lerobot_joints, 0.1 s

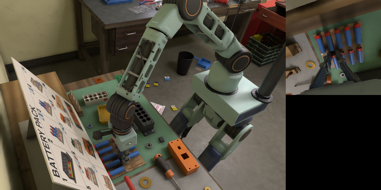R joints 13 48 25 96 -25 47 -155, 531 52 29, -8 0 -100, -1 -100 0, 17. Torso joints 370. Base. Camera 790 469 795, -44 -60 -67, -85 51 11
{"j1.pos": 12.6, "j2.pos": 47.5, "j3.pos": 25.2, "j4.pos": 96.1, "j5.pos": -24.9, "j6.pos": 46.8, "j7.pos": -155.4, "grip.pos": 12, "t1.pos": 370.4, "forward.pos": 0.0, "left.pos": 0.0, "turn_left.pos": 0.0}

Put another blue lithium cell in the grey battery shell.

{"j1.pos": 13.2, "j2.pos": 44.6, "j3.pos": 26.0, "j4.pos": 96.9, "j5.pos": -24.1, "j6.pos": 48.5, "j7.pos": -155.2, "grip.pos": 7, "t1.pos": 370.6, "forward.pos": -0.2, "left.pos": 0.0, "turn_left.pos": 0.0}
